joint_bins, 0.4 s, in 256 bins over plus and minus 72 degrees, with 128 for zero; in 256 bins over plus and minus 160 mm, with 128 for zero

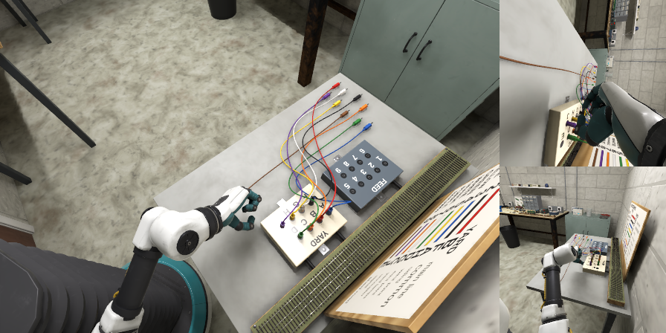R joints -1 11 112 -16 -61 -29, 458 -372 88, 22 -68 -70, 95 33 -1, 5, tips 18 32 106, 18 62 108, 7 44 74, -10 41 65, -21 39 59. Torso joints 428. Base. Camera 292 -471 694, 40 25 -88, 45 -89 -5

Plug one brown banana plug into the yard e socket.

133 142 137 180 96 130 14 128 128 128 128 128 128 128 128 128 128 127 129 128 128 128 128 128 128 128
